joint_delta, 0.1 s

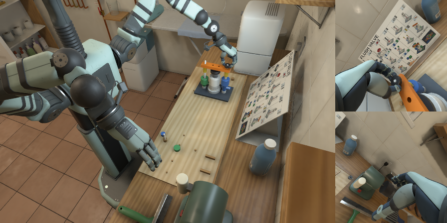R joints 152 28 54 89 67 -23 -32, 537 -186 418, 0 0 -100, 100 0 0, 81, tips 13 -10 103, 18 89 104, 3 90 105, -11 90 102. L joints 165 40 -26 101 6 -12 -39, 477 508 213, 0 0 -100, -98 -20 0, 20, tips 12 -21 104, 20 -55 105, 5 -53 106, -9 -36 47. Torso joints 827. Base. Camera 786 -354 883, -44 50 -75, 81 57 -9

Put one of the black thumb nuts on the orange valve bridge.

R501500500500501500500500 L445523441383285301321485t503475491i498514496m500511495r500500501 B500500500
